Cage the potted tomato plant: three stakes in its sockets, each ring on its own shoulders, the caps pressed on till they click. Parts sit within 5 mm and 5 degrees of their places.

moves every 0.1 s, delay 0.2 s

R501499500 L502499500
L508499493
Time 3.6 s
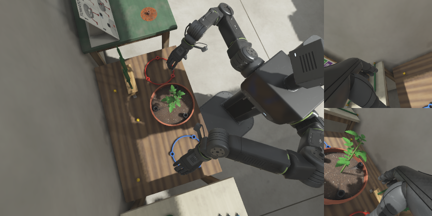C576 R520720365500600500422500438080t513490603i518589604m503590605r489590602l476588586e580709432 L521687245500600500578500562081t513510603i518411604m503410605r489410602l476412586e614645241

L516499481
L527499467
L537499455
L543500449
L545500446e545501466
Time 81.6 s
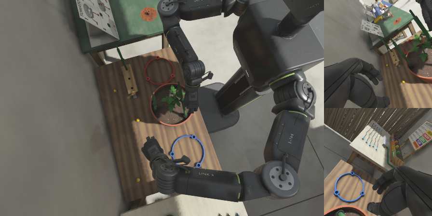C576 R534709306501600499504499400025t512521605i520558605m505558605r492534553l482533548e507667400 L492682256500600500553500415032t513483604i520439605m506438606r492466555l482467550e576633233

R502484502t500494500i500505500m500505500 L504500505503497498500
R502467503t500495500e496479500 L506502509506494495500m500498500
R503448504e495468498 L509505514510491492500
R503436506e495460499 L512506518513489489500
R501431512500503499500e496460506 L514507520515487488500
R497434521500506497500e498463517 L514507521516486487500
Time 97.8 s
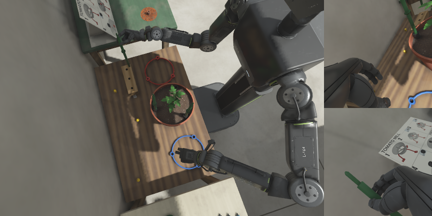C576 R444709392433501426426500567009t513528604i520549605m506549605r491535547l482535543e563724402 L527732251500600501598500482036t512485605i520436605m505437605r492466556l482467550e616663223

R545464474499474500500
R547470473499474500500
R549476471499474500500
R551483471499473500500
R554489470499473500500
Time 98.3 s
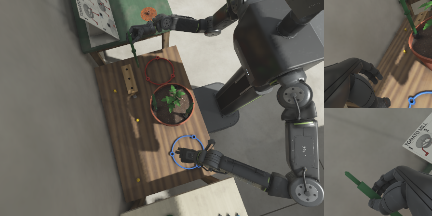C576 R462694382461500408408500539009t513528604i520549605m506549605r491535547l482535543e569721424 L527732251500600501598500482036t512485605i520436605m505437605r492466556l482467550e616663223

R556495469500474500500
R557498468500474500500
R557500467500474500500
R557500467499474499500
R557501467499474499500
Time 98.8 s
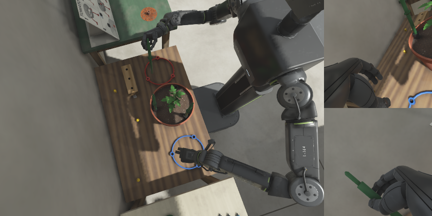C576 R485690369495501400400500505009t513528604i520549605m506549605r491535547l482535543e576716437 L527732251500600501598500482036t512485605i520436605m505437605r492466556l482467550e616663223

R558501467499475499500
R558502467500475500500
R554507470500479500500
R545514475500484500500
R533516483499490499500
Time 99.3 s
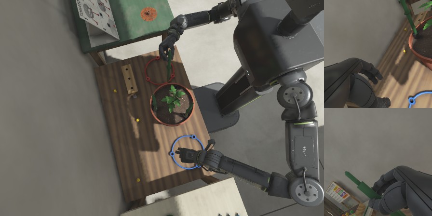C576 R509690356528500404404500472009t513527604i520549605m506549605r491535547l482535543e580715439 L527732251500600501598500482036t512485605i520436605m505437605r492466556l482467550e616663223

R519513490
hold
hold
hold
hold
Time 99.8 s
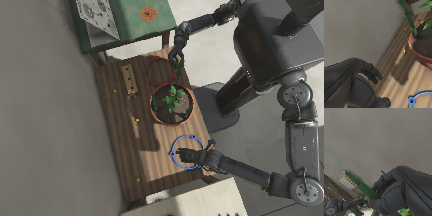C576 R519695350539500408408500461009t513527604i520549605m506549605r491535547l482535543e585716438 L527732251500600501598500482036t512485605i520436605m505437605r492466556l482467550e616663223

R501509502
R501518503
R501525503
R500525502
R500518501
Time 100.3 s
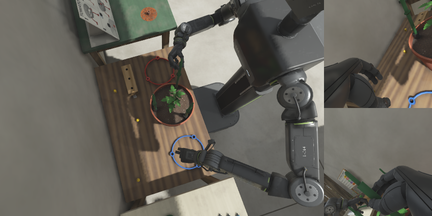C576 R519698350539499408408500461009t513527604i520549605m506549605r491535547l482535543e586716437 L527732251500600501598500482036t512485605i520436605m505437605r492466556l482467550e616663223

R501510501
hold
hold
hold
hold
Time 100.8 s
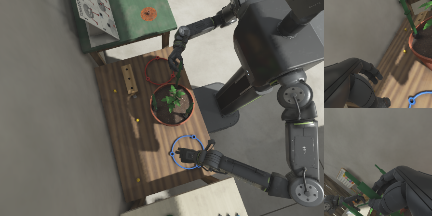C576 R519704351539499408408500461009t513527604i520549605m506549605r491535547l482535543e588717435 L527732251500600501598500482036t512485605i520436605m505437605r492466556l482467550e616663223

R501512501
R501523501t502517494m498489494r500501500
R501532501
R501532501
R501525501m500490495
R501516501t501513496i499495498m500493497
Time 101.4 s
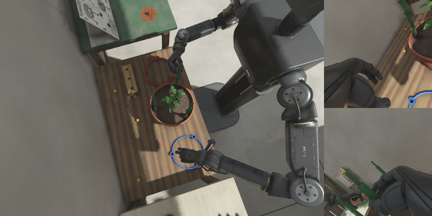C576 R519711351539499408408500461008t513527604i520549605m504549605r491536547l482535543e590718433 L527732251500600501598500482036t512485605i520436605m505437605r492466556l482467550e616663223

R500508501t500505499i500498500m500497499
R501504501t500499500i500501500m500501500
Ri500501500m500501500
R501501501t500499500i500502500m500502500
Rt500498500i500503500m500502500
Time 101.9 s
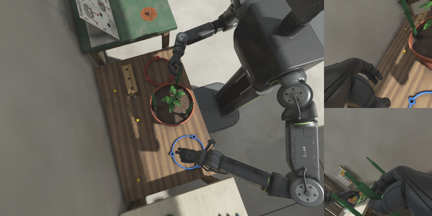C576 R519717351539499408408500461012t513525605i520550605m504550605r491536547l482535543e591719431 L527732251500600501598500482036t512485605i520436605m505437605r492466556l482467550e616663223

Rt500495500i500506500m500506500r500499501l500499501
Rt500490500i500511500m500511500r500500503l500500502
Ri500510500m501511500r500499504l500499503
Rm501507500l501499505
Rr500498504
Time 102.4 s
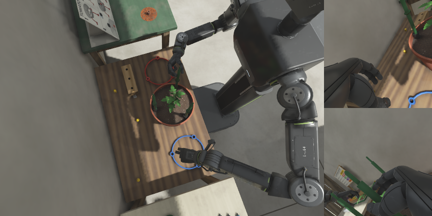C576 R519717351539499408408500461028t513518605i520559605m504559605r491536549l482535544e591719431 L527732251500600501598500482036t512485605i520436605m505437605r492466556l482467550e616664223

Rr500499504l500500502
Rr500499503l500500501
Rl500500501
Rr500500501
hold
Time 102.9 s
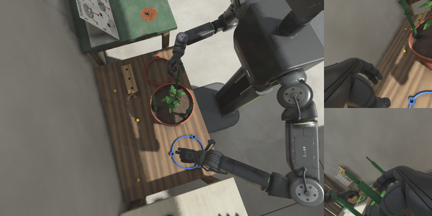C576 R519717351539499408408500461036t512515605i520563605m505564605r492534555l482534549e591719431 L527732251500600501598500482036t512485605i520436605m505437605r492466556l482467550e616663223

Rl500499501
R497499509 L502503503500498500500t500503500i500497500m500497500
R492499522501500500500 L505509506501493500500
R483500536504500502500 L510516510503487500500
R475502545509499504500 L513523513505481500500
R470504544515499507500 L515527516506477501500
R469505537519498509500 L516530517506475501500
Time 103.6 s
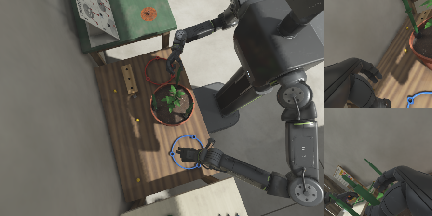C576 R517717356539501408408500461036t512515605i520563605m505564605r492534555l482533550e590718433 L528735252500600502599500488041t512487605i520434605m505434605r492466556l482467550e616665223

R470506529521498510500 L517531517506475501500
R472506523522498510500 L518531517506475502500
R474505520522497511500 L518531516506475502500
R476505518522497512500 L518531517506475503500
R478505517522497512500 L518531517506475503500
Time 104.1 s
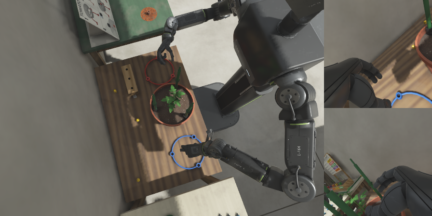C576 R505720370540528413409500458036t512515605i520563605m505564605r492534555l482533550e578712443 L534747259497600510598501521042t512488605i520433605m505434605r492466556l482467550e618672225

R480504516522497512500 L518531517506474503500
R481503514522496513500 L518531517506474503500
R483503513522496513500 L518531517505475504500
R484504512521496513500 L518531517505475504500e503533519
R484504512521496513500 L518532517504475505500e504533521
